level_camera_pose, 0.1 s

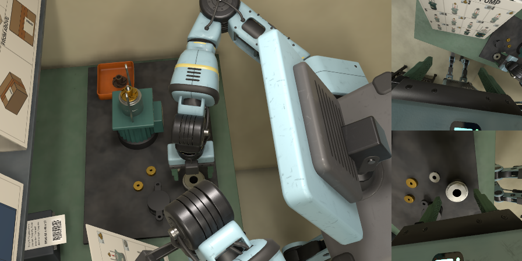R -54 1266 685, 1 100 -1, 100 -1 6, 77. L -20 877 302, 0 100 0, -22 0 98, 110. Base. Camera 1337, -3 84 54, 100 4 0
R486816421501600499600499506077 L495719326500600500478500598110 B500500500

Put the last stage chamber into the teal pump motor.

R487819421
